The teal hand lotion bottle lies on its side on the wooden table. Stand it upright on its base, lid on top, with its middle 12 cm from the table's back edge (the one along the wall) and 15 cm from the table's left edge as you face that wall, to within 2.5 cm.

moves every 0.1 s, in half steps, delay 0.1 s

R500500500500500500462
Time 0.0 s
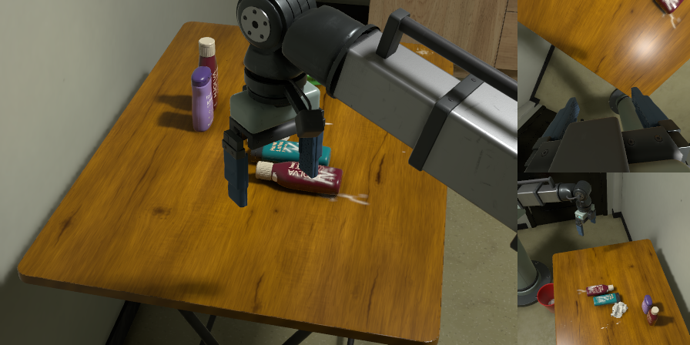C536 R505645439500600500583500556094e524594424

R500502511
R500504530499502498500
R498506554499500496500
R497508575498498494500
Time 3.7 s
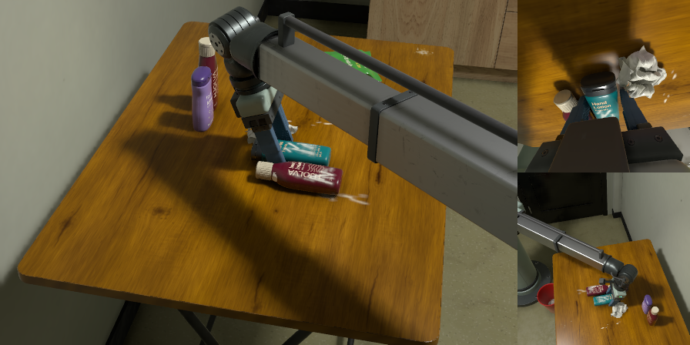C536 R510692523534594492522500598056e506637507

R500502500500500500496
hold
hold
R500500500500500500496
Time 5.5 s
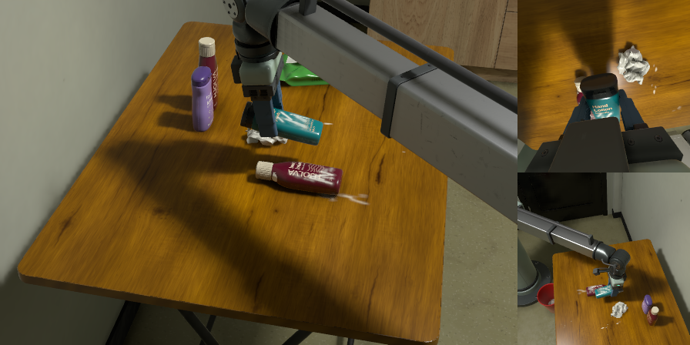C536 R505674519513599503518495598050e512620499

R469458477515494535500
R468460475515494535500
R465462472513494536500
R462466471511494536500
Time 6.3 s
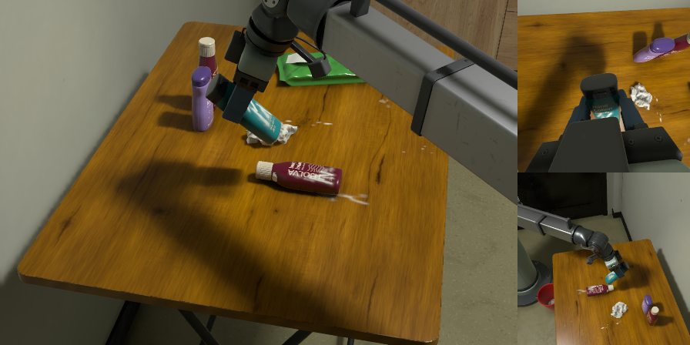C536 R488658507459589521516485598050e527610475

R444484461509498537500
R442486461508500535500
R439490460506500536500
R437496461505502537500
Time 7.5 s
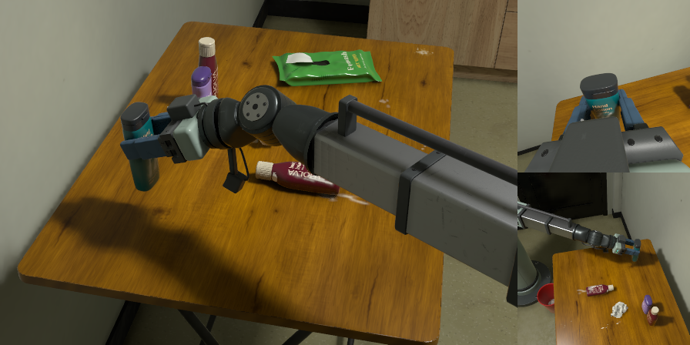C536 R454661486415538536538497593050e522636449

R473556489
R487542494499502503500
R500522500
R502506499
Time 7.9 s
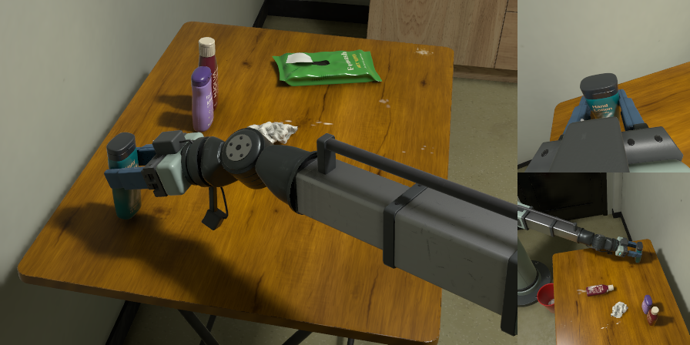C536 R449671484414534538540500592050e516648445

hold
R500500500
R500502500
R500508500
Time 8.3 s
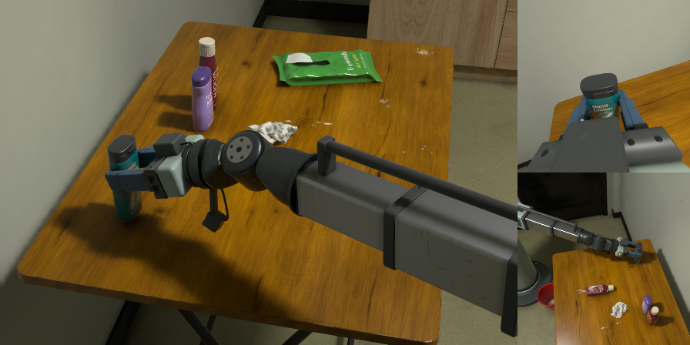C536 R449672484414534538540500592050e517649445

R500514500
R500516500
R500514500
hold
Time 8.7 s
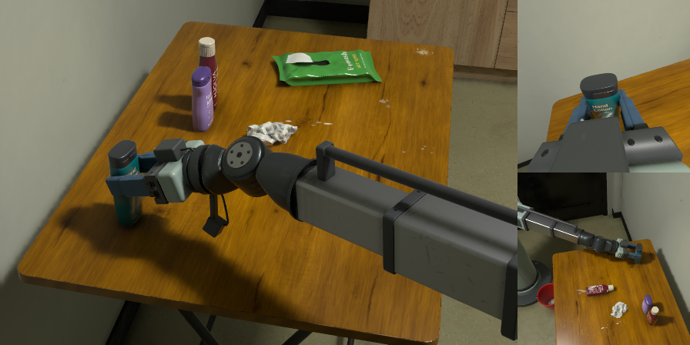C536 R449674484414534538540500592050e517651445

hold
hold
R501504502499500498530
hold
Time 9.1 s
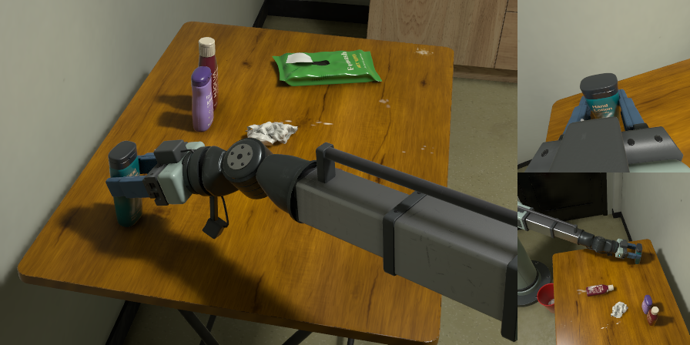C536 R449675484414534538540500592050e517652445

hold
R500504500
hold
hold
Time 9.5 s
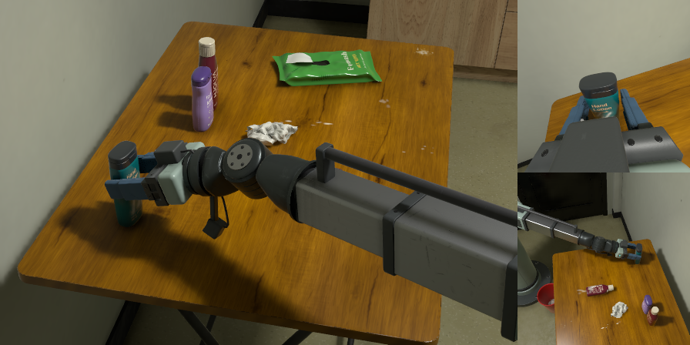C536 R449675484414534538540500592062e517652445

hold
hold
R508496497
R522490490
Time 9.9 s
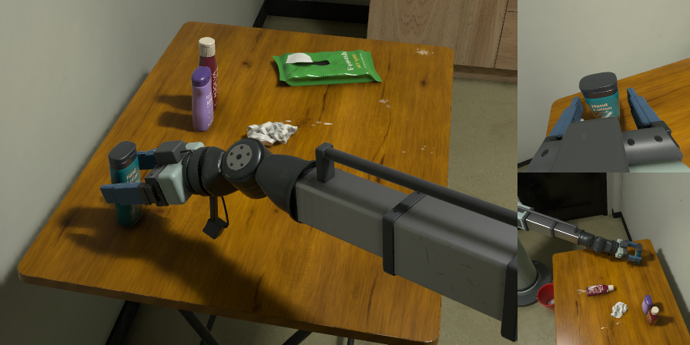C536 R449675484414535538540500592080e516652445

R542480481
R561470474
R571458468
R575446467
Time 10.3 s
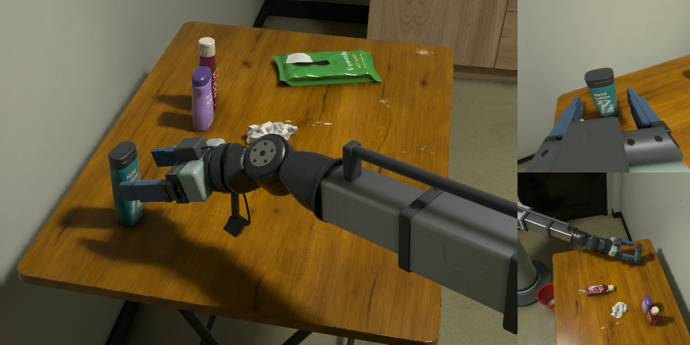C536 R459670480414535538540500592080e524648442

R568438469
R555436476
R538442482
R524456489
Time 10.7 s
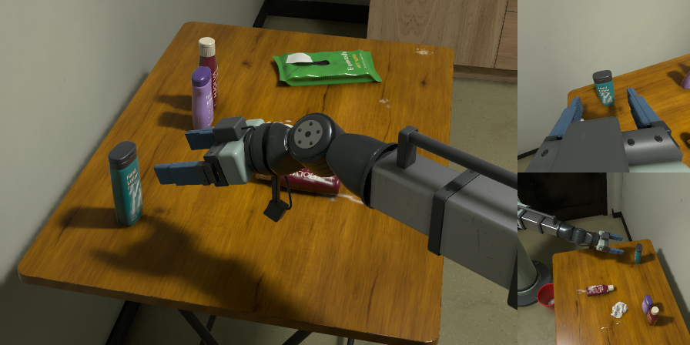C536 R472658474414535538540500592080e537638435

R513472493
R506488498
hold
hold
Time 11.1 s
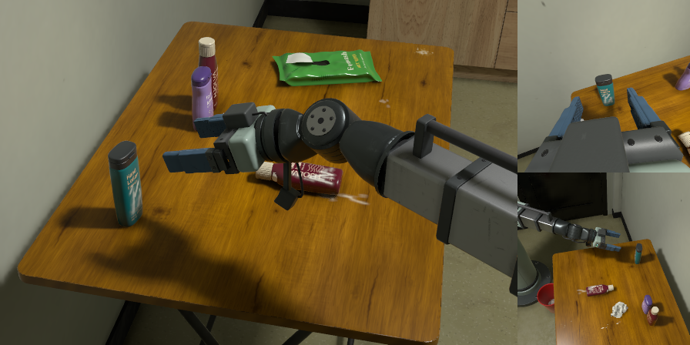C536 R474653473414535538540500592080e541632433

hold
hold
hold
hold
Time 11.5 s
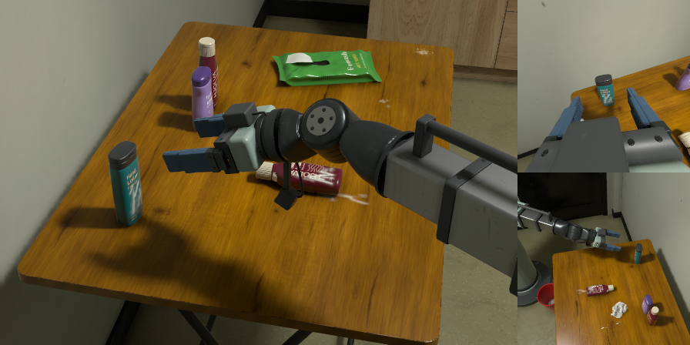C536 R474653473414535538540500592080e541632433

hold
hold
hold
hold
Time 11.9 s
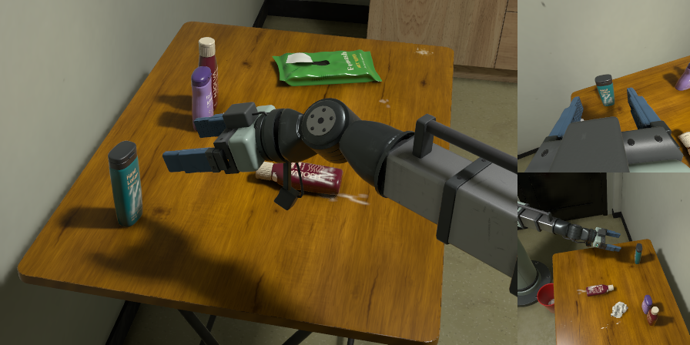C536 R474653473414535538540500592080e541632433

hold
hold
hold
hold
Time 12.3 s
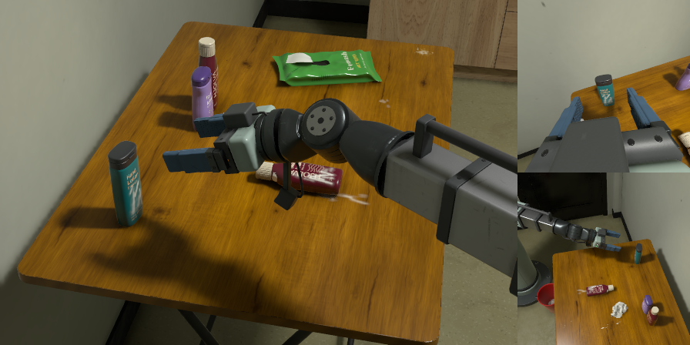C536 R474653473414535538540500592080e541632433

hold
hold
hold
hold
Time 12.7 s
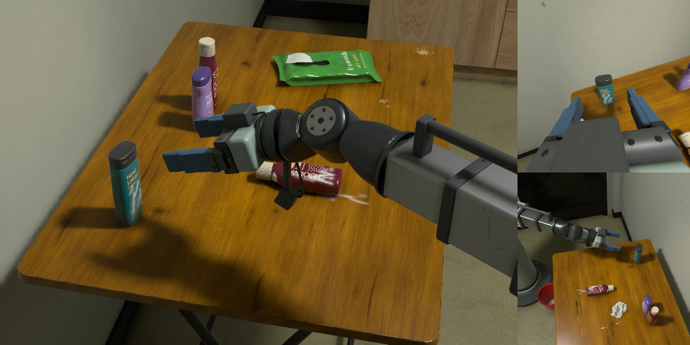C536 R474653473414535538540500592080e541632433

done
